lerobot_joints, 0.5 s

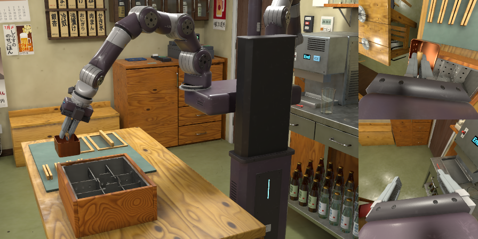R joints 59 3 23 132 122 46 6, 370 -446 1181, 84 -22 -50, -11 -96 24, 94. L joints 106 32 35 70 37 25 42, -31 723 1034, 15 43 -89, 1 -90 -43, 11. Torso joints 819. Base. Camera -1388 913 1464, 88 -40 -28, -41 -91 0
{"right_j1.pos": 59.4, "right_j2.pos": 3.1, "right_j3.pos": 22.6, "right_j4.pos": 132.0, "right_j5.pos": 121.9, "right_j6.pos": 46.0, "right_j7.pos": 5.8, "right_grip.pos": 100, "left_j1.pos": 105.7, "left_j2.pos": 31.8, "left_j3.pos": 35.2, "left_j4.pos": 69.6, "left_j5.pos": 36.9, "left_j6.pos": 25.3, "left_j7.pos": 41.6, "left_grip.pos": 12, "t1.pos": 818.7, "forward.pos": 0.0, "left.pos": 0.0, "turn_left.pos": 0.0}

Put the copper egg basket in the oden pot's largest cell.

{"right_j1.pos": 59.3, "right_j2.pos": 3.1, "right_j3.pos": 22.6, "right_j4.pos": 132.0, "right_j5.pos": 121.9, "right_j6.pos": 46.0, "right_j7.pos": 5.8, "right_grip.pos": 100, "left_j1.pos": 114.5, "left_j2.pos": 33.7, "left_j3.pos": 37.5, "left_j4.pos": 66.4, "left_j5.pos": 40.1, "left_j6.pos": 28.4, "left_j7.pos": 30.0, "left_grip.pos": 0, "t1.pos": 818.8, "forward.pos": 0.2, "left.pos": 0.1, "turn_left.pos": 0.0}
